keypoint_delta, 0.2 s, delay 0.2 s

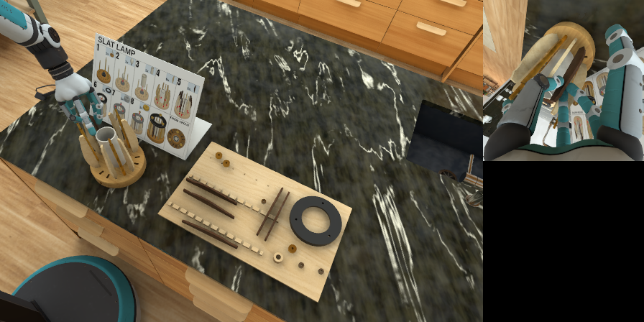R -400 781 645, 35 87 -35, 72 -1 70, 9, tips 0 -12 147, 93 -30 143, 8 9 147, -8 10 147, -102 -33 139. Base. Camera 954, 6 83 55, 100 -7 0

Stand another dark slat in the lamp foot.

R500500500497500497504500504t500497500i512496492m501503499r498502499l493497494 B500500500
